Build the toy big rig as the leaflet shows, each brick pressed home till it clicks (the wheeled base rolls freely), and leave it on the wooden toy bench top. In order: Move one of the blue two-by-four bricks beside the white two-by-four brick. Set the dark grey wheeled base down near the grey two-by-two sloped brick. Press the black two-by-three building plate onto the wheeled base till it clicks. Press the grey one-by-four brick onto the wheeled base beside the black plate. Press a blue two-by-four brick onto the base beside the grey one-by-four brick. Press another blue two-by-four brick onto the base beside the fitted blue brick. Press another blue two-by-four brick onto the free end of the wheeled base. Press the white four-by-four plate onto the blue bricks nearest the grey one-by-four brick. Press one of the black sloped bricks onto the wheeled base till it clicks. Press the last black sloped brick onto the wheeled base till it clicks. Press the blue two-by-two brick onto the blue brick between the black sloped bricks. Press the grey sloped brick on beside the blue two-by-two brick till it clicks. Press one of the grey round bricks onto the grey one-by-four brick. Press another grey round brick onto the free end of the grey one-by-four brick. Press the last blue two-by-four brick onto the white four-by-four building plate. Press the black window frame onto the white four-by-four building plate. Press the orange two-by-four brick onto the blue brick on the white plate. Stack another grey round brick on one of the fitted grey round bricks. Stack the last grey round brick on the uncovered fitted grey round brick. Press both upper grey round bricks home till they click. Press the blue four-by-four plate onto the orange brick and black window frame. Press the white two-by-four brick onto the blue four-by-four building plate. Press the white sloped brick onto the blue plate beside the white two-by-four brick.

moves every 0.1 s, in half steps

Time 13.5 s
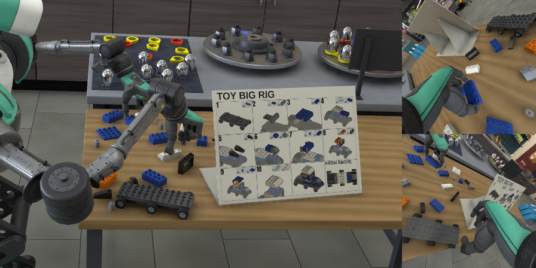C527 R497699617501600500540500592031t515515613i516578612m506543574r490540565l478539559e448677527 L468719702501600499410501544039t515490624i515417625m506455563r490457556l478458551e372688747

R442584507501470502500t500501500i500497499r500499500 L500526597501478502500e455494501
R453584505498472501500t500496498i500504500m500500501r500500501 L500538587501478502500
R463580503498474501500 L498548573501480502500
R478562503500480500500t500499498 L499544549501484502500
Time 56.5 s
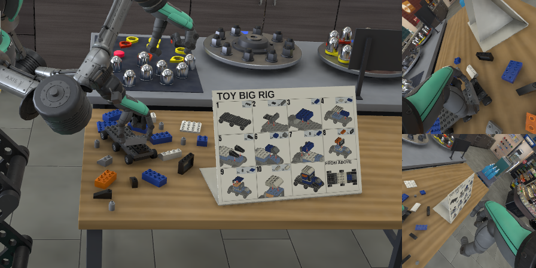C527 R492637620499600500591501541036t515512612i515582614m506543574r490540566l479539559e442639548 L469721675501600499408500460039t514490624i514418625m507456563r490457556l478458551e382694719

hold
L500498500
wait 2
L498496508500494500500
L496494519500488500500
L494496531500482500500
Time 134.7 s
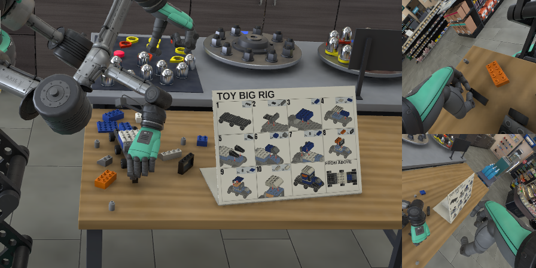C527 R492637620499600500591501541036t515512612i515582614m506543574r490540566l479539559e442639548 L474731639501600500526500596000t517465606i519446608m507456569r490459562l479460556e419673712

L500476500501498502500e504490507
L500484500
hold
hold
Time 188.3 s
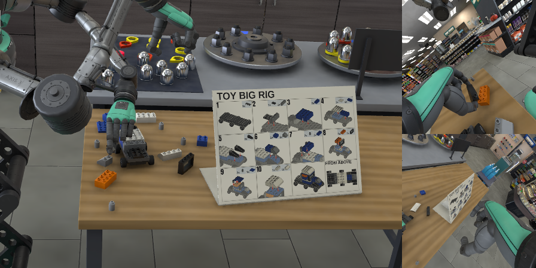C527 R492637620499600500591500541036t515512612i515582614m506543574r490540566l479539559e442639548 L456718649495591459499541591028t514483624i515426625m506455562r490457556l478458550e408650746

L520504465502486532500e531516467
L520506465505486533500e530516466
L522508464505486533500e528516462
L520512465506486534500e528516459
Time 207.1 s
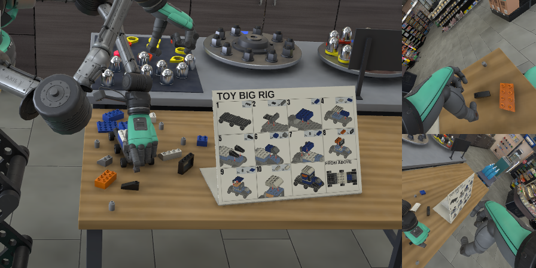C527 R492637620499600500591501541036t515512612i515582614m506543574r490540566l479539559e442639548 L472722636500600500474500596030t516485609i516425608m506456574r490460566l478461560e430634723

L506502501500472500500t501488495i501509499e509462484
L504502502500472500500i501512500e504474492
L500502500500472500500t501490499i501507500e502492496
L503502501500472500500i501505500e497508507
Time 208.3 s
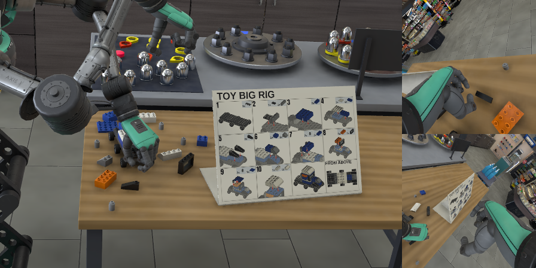C527 R492637620499600500591501541036t515512612i515582614m506543574r490540566l479539559e442639548 L474724636501600500423501564007t517470606i518439607m506456574r490460565l479461559e429640725

L500502500500476500500t500498499i500503499m500500499r500500499l500500499
L500504500500480500500t500499500i500501500m501500500r500500501l500499500e501510494
L499502498500486500500t500499500i500499500m501500500
L499502498500490500500m500500501l500500501
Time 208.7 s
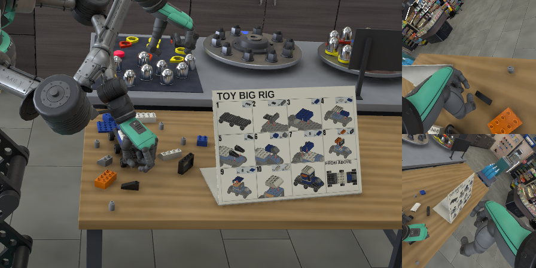C527 R492637619499600500591501541036t515512612i515582614m506543574r490540566l479539559e442639548 L474725636500600500415500553005t517468606i518440607m507457574r490460566l479461559e428643724

L500500500
L500500500
hold
hold
L498512501
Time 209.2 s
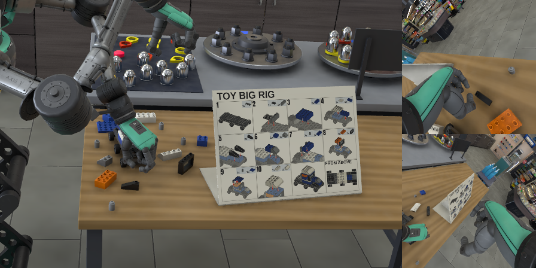C527 R492637620499600500591501541036t515512612i515582614m506543574r490540566l479539559e442639548 L474725636500600500414500552005t517468606i518439608m506456574r490460566l478461560e428643724

L498528501
L498540501
L498544501
L498536501
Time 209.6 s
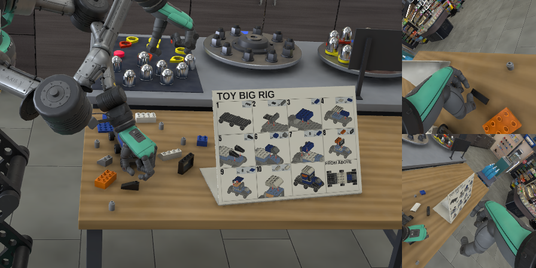C527 R492637620499600500591501541036t515512612i515582614m506543574r490540566l479539559e442639548 L474732636500600500414500552005t517468606i518439608m506456574r490460566l478461560e428648723

L500524500
L500512500
hold
hold
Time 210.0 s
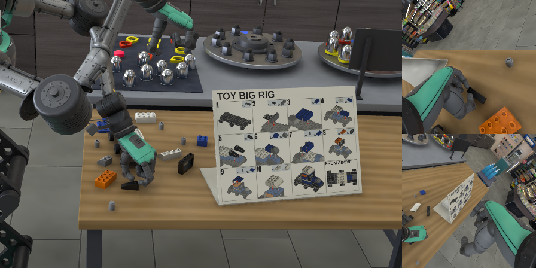C527 R492637619499600500591500541036t515512612i515582614m506543574r490540566l479539559e442639548 L474735636500600500414500552005t517468606i518439607m506456574r490460566l478461560e427650722

hold
L500500500t500498500i500502501
Lt500495500i500504501
hold
Li500504500
Lt500503500i500504500
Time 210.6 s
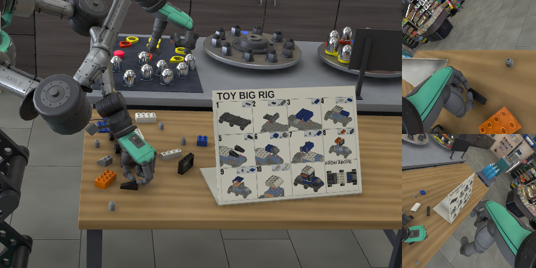C527 R492637620499600500591500541036t515512612i515582614m506543574r490540566l479539559e442639548 L474735636500600500414500552000t517464606i519443607m506457574r490460566l478461560e427650722

L500500500i500502500
Lt500501499m500500499r500500499l501500499
Lm500500497r500500497l501500498
Lt500498500l501500497
Lt500498500i500501500m500500497r500500497
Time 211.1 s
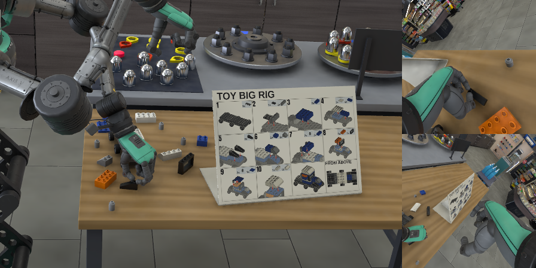C527 R492637619499600500591501541036t515512612i515582614m506543574r490540566l479539559e442639548 L474735636500600500414500552000t517466606i519445607m506456572r490460564l479461558e427650722

Lm500500498r500499498
Ll500499499
Lm500500499r500499499
hold
L500494500
L500486500e504486499
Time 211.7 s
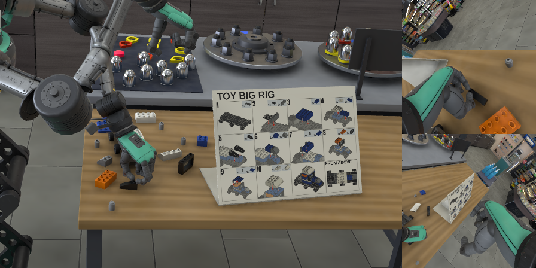C527 R492637620499600500591501541036t515512612i515582614m506543574r490540566l479539559e442639548 L474735636500600500414500552000t517465606i519445608m507456570r490459562l479460556e428650722

L500476500t500498499i500501499
L500472500
L500472500501498502500
L500474500
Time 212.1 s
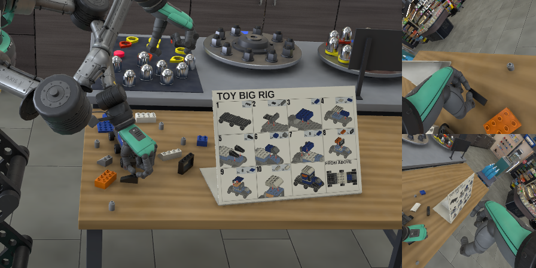C527 R492637620499600500591501541036t515512612i515582614m506543574r490540566l479539559e442639548 L474729637500600500414500551000t517464606i519445607m507456569r490459562l479460556e428646723

Li500502500
hold
hold
L498488504500506500500
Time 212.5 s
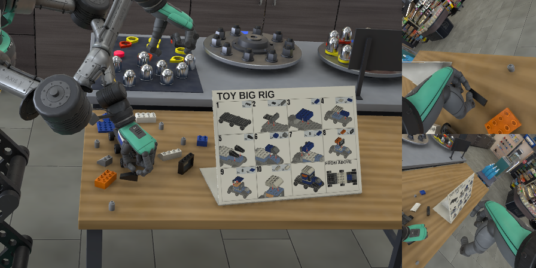C527 R492637619499600500591501541036t515512612i515582614m506543574r490540566l479539559e442639548 L474728637499600500414499551000t517464606i519445608m507456569r490459562l479460556e428645723

L497476509500514500500
L494466523498522501500
L490460536498528501500
L486458548499532503500e483436543
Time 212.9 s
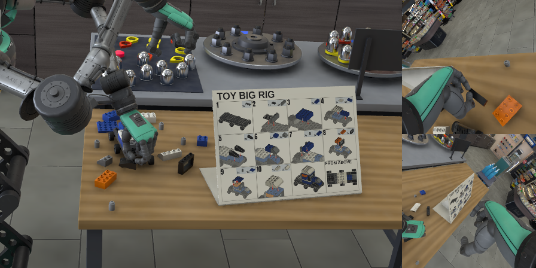C527 R492637619499600500591501541036t515512612i515582614m506543574r490540566l479539559e442639548 L472720642499600500424500565000t517464606i519445608m507456569r490459562l479460556e426639729

L483462554498536504500
L482468560498536504500
L482474563498536504500e467454544
L481478565498536504500e458480549
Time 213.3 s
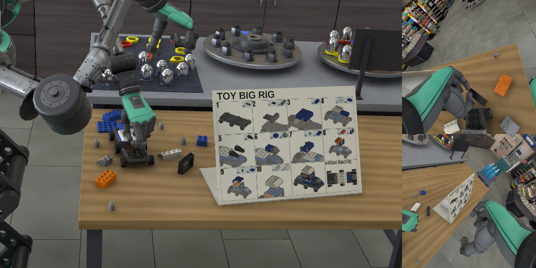C527 R492637619499600500591501541036t515512612i515582614m506543574r490540566l479539559e442639548 L469714654498600499443500582000t517464606i519445608m507456569r490459562l479460556e421626738

L480484567498536504500
L480488567497536502500
L478492565495536503500
L478496565495538503500
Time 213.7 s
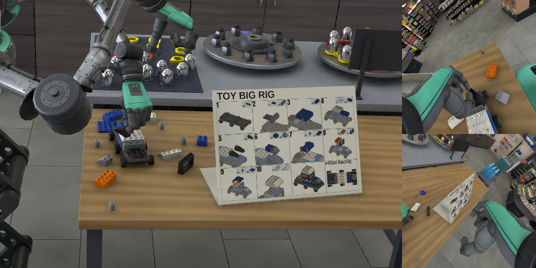C527 R492637620499600500591501541036t515512612i515582614m506543574r490540566l479539559e442639548 L464712668496600497466502594000t517464606i519445608m507456569r490459562l479460556e410629748

L480498567497538502500
L480502567497538502500
L480506567497536502500
L480510567497536502500t501498500i501503498e479510512
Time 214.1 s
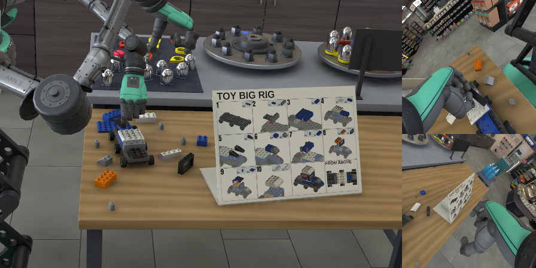C527 R492637620499600500591501541036t515512612i515582614m506543574r490540566l479539559e442639548 L460712682494600495492504600000t517464606i519445608m507456569r490459562l479460556e402635754

L481514565498536501500e486508507
L482518560498534501500e491510504
L482524553497532502500e500508500
L490520538497524502500e503508498
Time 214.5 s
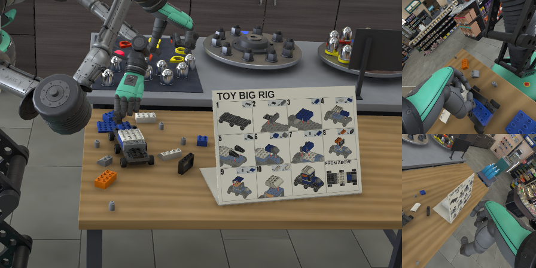C527 R492637620499600500591500541036t515512612i515582614m506543574r490540566l479539559e442639547 L456716694492600494515507599000t518465607i519446608m507456569r490459562l479460556e400636755

L494516523498516501500
L497510509500510500500
L498504504
hold
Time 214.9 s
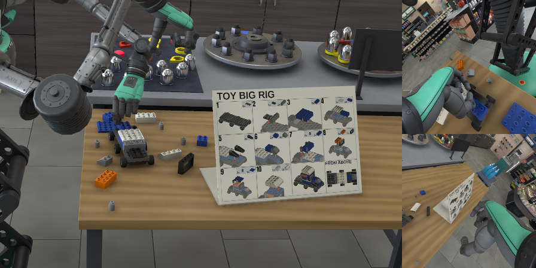C527 R492637619499600500591500541036t515512612i515582614m506543574r490540566l479539559e442639548 L455718696492600494521507598000t518465607i519446608m507456569r490459562l479460556e401638755

hold
L502508499499502498500
L502518499499506498500
L501526497
L499526498
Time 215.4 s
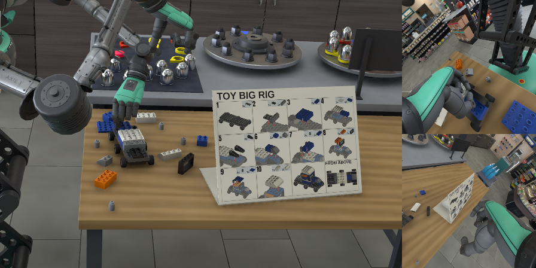C527 R492637620499600500591501541036t515512612i515582614m506543574r490540566l479539559e442639548 L456721696492600494524507597000t518465607i519446608m507456569r490459562l479460556e402639754

L499522498i500501499
L499514498
L500508500
L503504501
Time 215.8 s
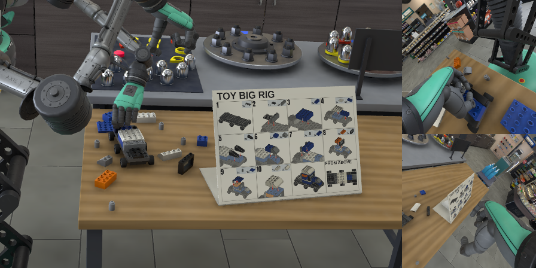C527 R492637620499600500591501541036t515512612i515582614m506543574r490540566l479539559e442639548 L456725696493600494524507597000t518464607i519445607m507456569r490459562l479460556e403641753

L504502502
hold
hold
hold
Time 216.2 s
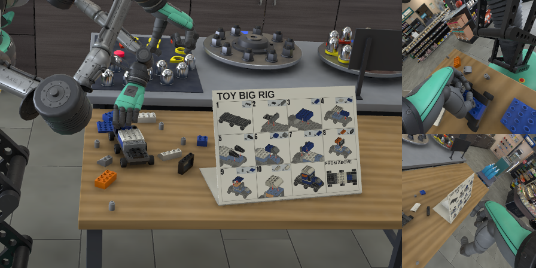C527 R492637620499600500591501541036t515512612i515582614m506543574r490540566l479539559e442639548 L456725696493600494524507597000t518464607i519445607m507456569r490459562l479460556e403641753

L500500500
L500502500
hold
L499502498t500498499i500501500
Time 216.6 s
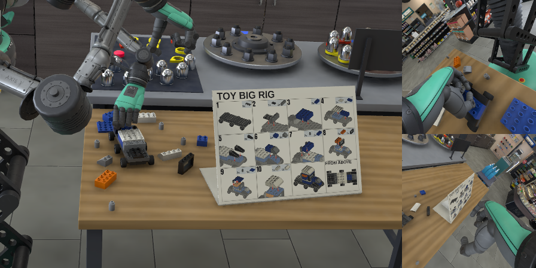C527 R492637620499600500591501541036t515512612i515582614m506543574r490540566l479539559e442639548 L456726696493600494523507597000t518464607i519445607m507456569r490459562l479460556e403641752

Lt500499500
Lt500501500i500499500
Lt500502500i500498500
Lt500503500i500497500
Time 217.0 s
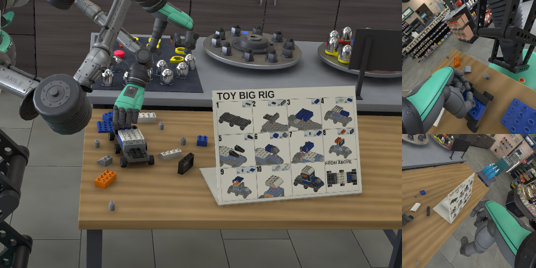C527 R492637620499600500591501541036t515512612i515582614m506543574r490540566l479539559e442639548 L456726696493600494524507597000t518465606i519445607m507456569r490459562l479460556e403641752

Lt500503500i499495500m500500502r500500502l500500501
Li499495500m500500503l500500502
Lm500500504
Lr500500502
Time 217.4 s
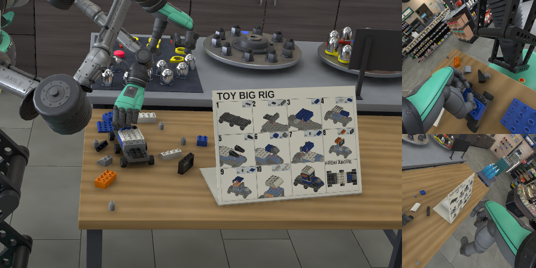C527 R492637620499600500591501541036t515512612i515582614m506543574r490540566l479539559e442639548 L456726696493600494524507597005t518467606i518439608m507457572r490459564l479460558e403641752

L500498500l500501501
Lr500500502
Lm500500501
L500498500l500500501
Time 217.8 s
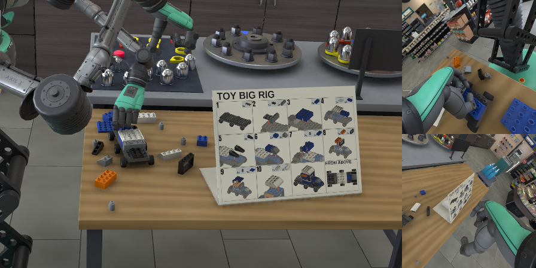C527 R492637620499600500591501541036t515512612i515582614m506543574r490540566l479539559e442639548 L456726696493600494524507597005t518468606i518439608m507457574r490459566l478461559e403641752

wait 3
Rt500499501i500501501
Rt500495506i499507507
Rt503488510i499515510
Rt500481510i500520509
Rt498482505i501516503
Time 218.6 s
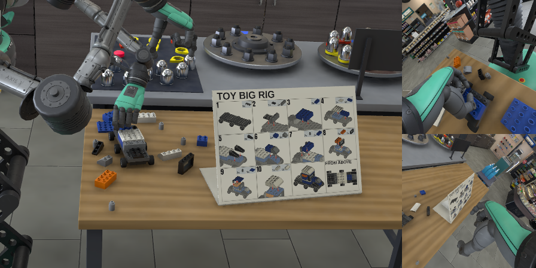C527 R492637620499600500591501541056t517500622i514598624m506543574r490540566l479539559e442639548 L456726696493600494524507597005t518468606i518439608m507457574r490459566l478461560e403641752

Rt499488501
Rt499495499
hold
hold
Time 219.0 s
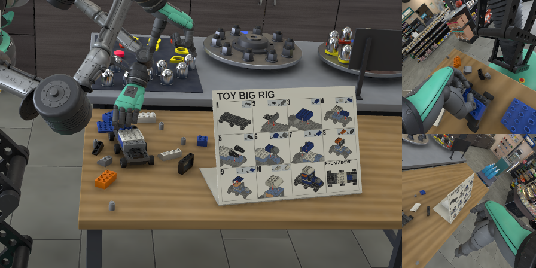C527 R492637620499600500591501541070t515488623i515602625m506543574r490540566l479539559e442639548 L456726696493600494524507597005t518468606i518439608m507457574r490459566l478461560e403641752

Ri500504499
hold
hold
hold
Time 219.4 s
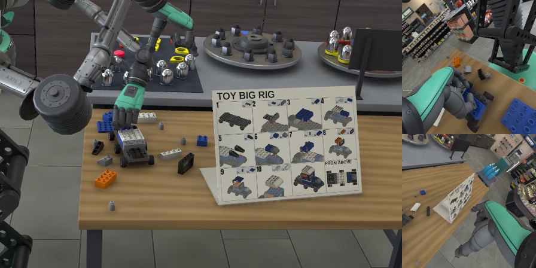C527 R492637620499600500591501541072t515488623i515606624m506543574r490540566l479539559e442639548 L456726696493600494524507597005t518468606i518439608m507457574r490459566l478461560e403641752

hold
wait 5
L500482500501500497500
L500462500502500496500
L498440501506500494500e484464516
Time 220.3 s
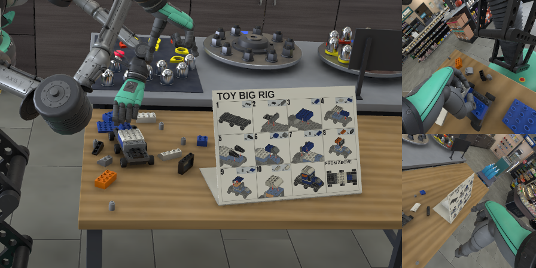C527 R492637620499600500591501541072t515488623i515606624m506543574r490540566l479539559e442639548 L456721696495600495524506597005t518468606i518439608m507457574r490459566l478461560e402640754

L497428499508500490500
L499436498506500491500
L499454498504500495500
L500476500503500498500
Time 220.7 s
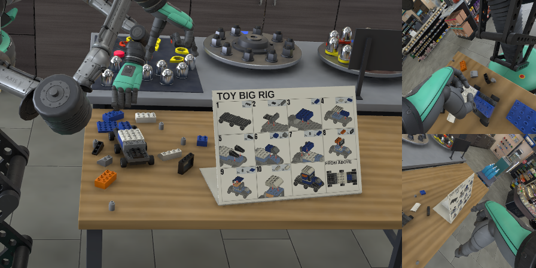C527 R492637619499600500591500541072t515488623i515606624m506543574r490540566l479539559e442639548 L456709696500600500524500597005t518468606i518439608m507457574r490459566l478461560e398633757

hold
hold
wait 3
B498504498
B496509496
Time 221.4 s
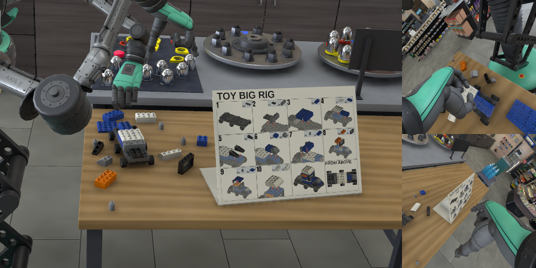C527 R492637619499600500591501541072t515488623i515606624m506543574r490540566l479539559e442639548 L456709696500600500524500597005t518468606i518439608m507457574r490459566l478461560e397633757

B494515493
B492520491
B489526488
B487530485
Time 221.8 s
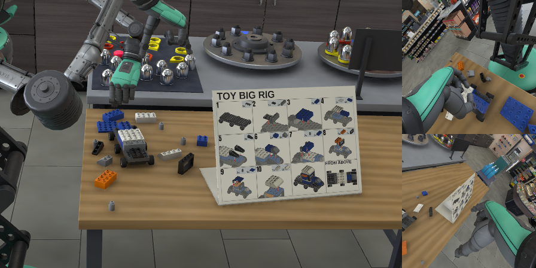C527 R487637624499600500592501539072t515488623i515606624m506543574r490540566l479539559e435639553 L453709701500600500526500596005t518468606i518439608m507457574r490459566l478461560e396633764

B485535483
B484539482
B483542480
B482545478
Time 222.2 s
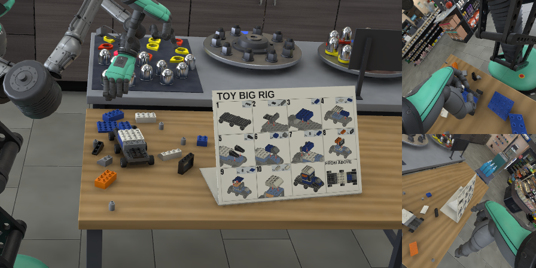C527 R478637632499600500594500534072t515488623i515606624m506543574r490540566l479539559e423639565 L448709711500600500531500595005t518468606i518439608m507457574r490459566l478461560e395633777

B480548477
B480550477
B479550477
B479550476
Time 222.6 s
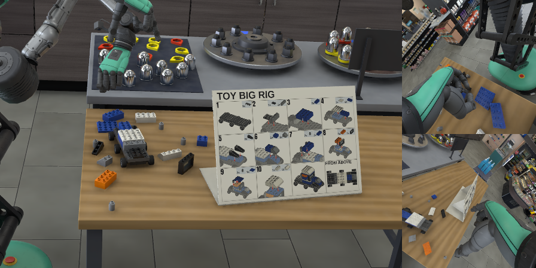C527 R466637644500600500596500528072t515488623i515606624m506543574r490540566l479539559e407639580 L442709725500600500538500593005t518468606i518439608m507457574r490459566l478461560e393633794

B479550476
B480550477
B481548478
L500500500 B482545478
